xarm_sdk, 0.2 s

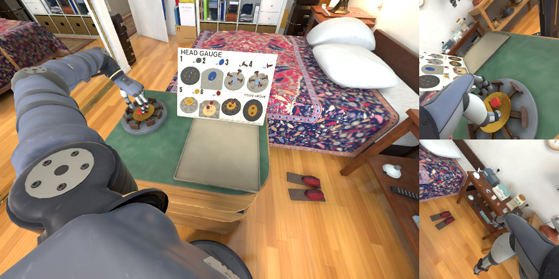R 540 -211 294, -1 0 -100, 80 -60 0, 96, tips 15 -12 123, 21 106 124, 4 106 125, -13 107 122, -28 104 102. L 345 667 85, 0 0 -100, -31 95 0, 52, tips 18 -14 124, 24 -82 126, 5 -80 125, -10 -42 60, -22 -40 54. Base. Camera 110 50 554, 49 41 -77, 64 -77 0
right.set_servo_cartesian([539.8, -211.2, 293.7, -179.8, 0.2, 52.9])
right.set_gripper_position(850)
right.move_thumb(14.9, -12.0, 123.1)
right.move_index(21.1, 105.7, 124.2)
right.move_middle(3.9, 106.3, 125.3)
right.move_ring(-12.5, 106.7, 121.6)
right.move_little(-28.2, 104.4, 102.2)
left.set_servo_cartesian([345.2, 667.0, 84.9, -179.9, -0.1, -162.2])
left.set_gripper_position(461)
left.move_thumb(18.3, -14.0, 124.4)
left.move_index(24.3, -82.0, 125.8)
left.move_middle(4.8, -80.1, 125.1)
left.move_ring(-9.7, -42.0, 60.1)
left.move_little(-21.8, -40.0, 53.6)
base.move(0.0, 0.0, 0.0)

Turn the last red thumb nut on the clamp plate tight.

right.set_servo_cartesian([539.4, -211.5, 293.9, -179.8, 0.2, 52.9])
left.set_servo_cartesian([337.8, 669.2, 116.9, -179.9, -0.1, -154.6])
left.set_gripper_position(526)
left.move_thumb(15.3, -9.7, 124.2)
left.move_index(23.6, -84.7, 125.2)
left.move_middle(5.9, -84.5, 125.0)
left.move_ring(-9.7, -41.5, 63.8)
left.move_little(-21.1, -39.5, 58.2)
